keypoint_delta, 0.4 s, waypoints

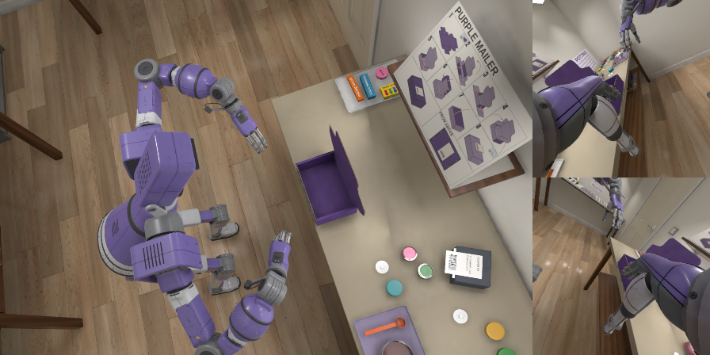R -180 1452 264, 3 98 22, 14 -22 97, 96, tips 15 -12 123, 21 106 124, 4 106 125, -13 107 122. L -285 1450 685, 12 98 -17, -58 21 79, 96, tips 15 12 123, 21 -106 124, 4 -106 126, -13 -107 122. Base. Camera 1599, -15 93 34, 99 15 0

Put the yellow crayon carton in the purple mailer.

R501500501499501499499501499t500500500i500500500m500500500r500500500 L501500501500501499500501499t500500500i500500500m500500500r500500500 B539551465
